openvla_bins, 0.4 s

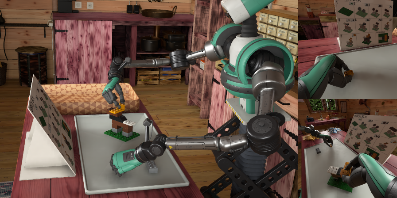R -129 28 1729, 43 90 -12, -65 21 -73, 4, tips 16 31 125, 17 56 126, 6 45 63, -10 43 56, -22 42 51. L -106 249 1409, -19 55 81, 97 -3 25, 2, tips 15 -36 124, 15 -61 125, 6 -44 64, -10 -41 57, -21 -40 52. Base. Camera 711, 4 -95 -32

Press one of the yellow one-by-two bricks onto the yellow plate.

128 129 128 128 128 128 0 130 137 122 130 118 122 128 128 128 128 128 128 128 128 128 128 128 128 128 128 128 0 129 127 128 128 128 128 128 127 127 128 126 127 128 127 127 128 128 128
